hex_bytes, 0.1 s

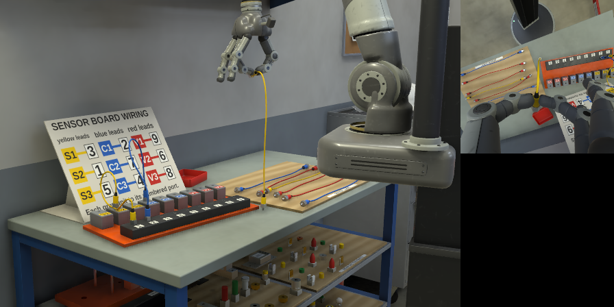R 70 118 1734, 6 99 -9, -86 0 -50, 6, tips 0 -17 158, 30 95 176, 0 12 159, -30 94 176. Base. Camera 506, 0 20 98, 100 -1 0

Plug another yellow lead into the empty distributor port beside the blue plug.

82B89385D8177EF67BFFF800800800800800800800800800800800800800800800
